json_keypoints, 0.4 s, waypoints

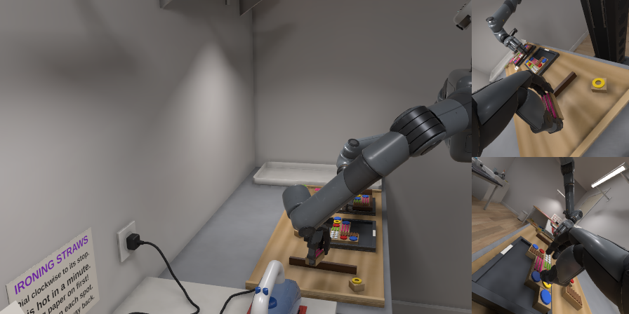R 425 -57 99, -2 47 -88, -5 88 47, 36, tips 17 21 124, 26 73 125, 6 73 125, -13 41 66. L 470 323 93, 1 0 -100, 22 98 0, 59, tips 16 -9 123, 27 -84 125, 6 -85 125, -14 -43 57. Base. Camera 280 1515 709, 33 -91 -26, -94 -33 -3
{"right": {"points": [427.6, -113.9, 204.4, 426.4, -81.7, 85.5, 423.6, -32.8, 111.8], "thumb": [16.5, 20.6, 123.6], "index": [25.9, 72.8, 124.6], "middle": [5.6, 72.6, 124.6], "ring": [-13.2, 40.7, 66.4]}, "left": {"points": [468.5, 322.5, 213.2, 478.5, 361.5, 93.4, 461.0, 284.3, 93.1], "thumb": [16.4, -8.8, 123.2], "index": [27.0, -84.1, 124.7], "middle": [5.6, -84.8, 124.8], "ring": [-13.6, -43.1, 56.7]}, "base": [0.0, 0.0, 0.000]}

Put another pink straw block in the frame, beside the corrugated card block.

{"right": {"points": [443.2, -121.5, 215.9, 447.6, -109.0, 92.6, 465.4, -53.3, 114.7], "thumb": [16.5, 17.6, 123.6], "index": [25.9, 76.7, 124.6], "middle": [5.6, 76.5, 124.6], "ring": [-13.2, 40.7, 66.5]}, "left": {"points": [433.9, 237.0, 221.4, 440.3, 272.1, 102.4, 431.1, 208.4, 100.6], "thumb": [17.5, -20.3, 123.1], "index": [26.0, -77.9, 124.5], "middle": [5.6, -79.5, 124.2], "ring": [-13.4, -42.7, 56.7]}}
